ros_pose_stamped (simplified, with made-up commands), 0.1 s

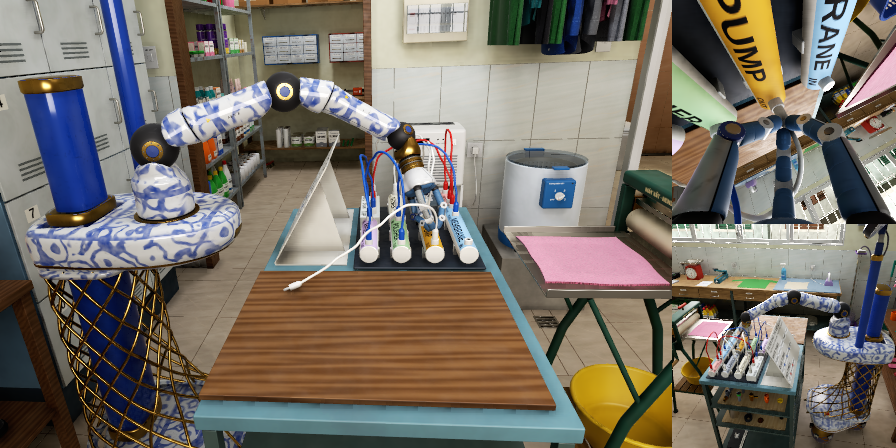R 732 17 911, 29 -56 -78, 62 -50 60, 6, tips 0 -12 146, 9 5 147, -10 5 146. Base. Camera 592 -1059 1345, -9 92 -37, 100 8 -4
pose: {position: {x: 0.7316, y: 0.0173, z: 0.9106}, orientation: {x: 0.867, y: 0.369, z: 0.026, w: 0.333}}
gripper: {position: 0.0058}
thumb: {thumb_x: 0.0000, thumb_y: -0.0115, thumb_z: 0.1455}
index: {index_x: 0.0088, index_y: 0.0051, index_z: 0.1468}
middle: {middle_x: -0.0097, middle_y: 0.0050, middle_z: 0.1462}
base: {forward: 0.0000, left: 0.0000, turn_left: 0.000}

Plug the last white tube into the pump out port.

pose: {position: {x: 0.7320, y: 0.0173, z: 0.9093}, orientation: {x: 0.867, y: 0.369, z: 0.026, w: 0.333}}
gripper: {position: 0.0272}
thumb: {thumb_x: 0.0000, thumb_y: -0.0206, thumb_z: 0.1470}
index: {index_x: 0.0198, index_y: 0.0111, index_z: 0.1458}
middle: {middle_x: -0.0197, middle_y: 0.0120, middle_z: 0.1462}
base: {forward: 0.0000, left: -0.0001, turn_left: 0.000}
